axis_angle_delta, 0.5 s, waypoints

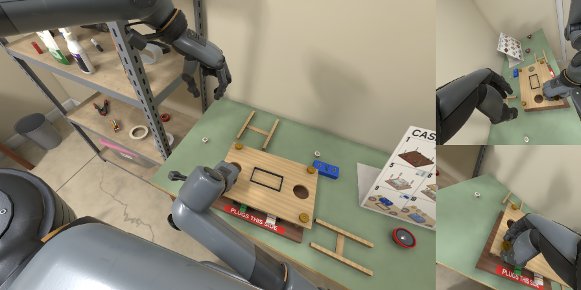R 373 105 932, -1 -1 -100, 98 -19 -1, 21, tips 17 27 123, 25 66 125, 6 64 125, -14 43 56. L 470 179 1198, -1 0 -100, -34 94 0, 32, tips 17 -22 123, 26 -71 125, 6 -71 125, -13 -40 66. Base. Camera 120 26 1493, 56 20 -80, 34 -94 0

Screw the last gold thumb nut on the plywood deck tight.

right position: 0.3 0.0 0.2; rotation: 0.00 0.01 1.00 60.3; gripper: 2.8; thumb: 0.0 -0.4 0.0; index: 0.0 0.2 0.0; middle: 0.0 0.6 0.0; ring: 0.0 -0.1 0.4
left position: 0.0 -0.1 0.0; gripper: 3.2; thumb: 0.0 0.1 0.0; index: 0.0 0.0 0.0; middle: 0.0 0.0 0.0; ring: 0.0 0.0 0.0
base: 0.0 0.0 0.0
